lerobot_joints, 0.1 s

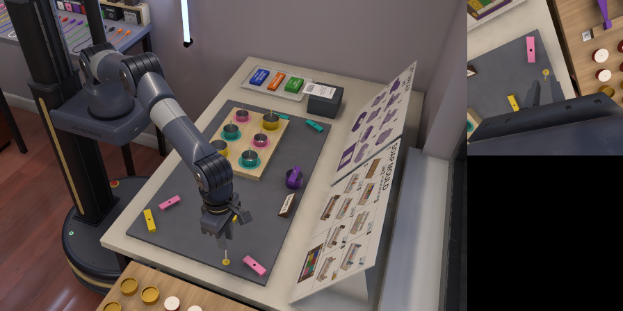R joints 33 74 24 3 75 -28, 652 -366 113, 12 -1 -99, -9 -100 0, 23. Torso joints 510. Base. Camera 915 -949 971, -29 69 -67, 92 38 0
{"j1.pos": 32.9, "j2.pos": 74.2, "j3.pos": 24.1, "j4.pos": 3.5, "j5.pos": 75.4, "j6.pos": -28.3, "grip.pos": 21, "t1.pos": 510.4, "forward.pos": 0.0, "left.pos": 0.0, "turn_left.pos": 0.0}

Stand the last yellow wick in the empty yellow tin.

{"j1.pos": 32.7, "j2.pos": 74.0, "j3.pos": 24.4, "j4.pos": 3.4, "j5.pos": 75.3, "j6.pos": -28.2, "grip.pos": 21, "t1.pos": 510.4, "forward.pos": 0.0, "left.pos": 0.1, "turn_left.pos": 0.0}
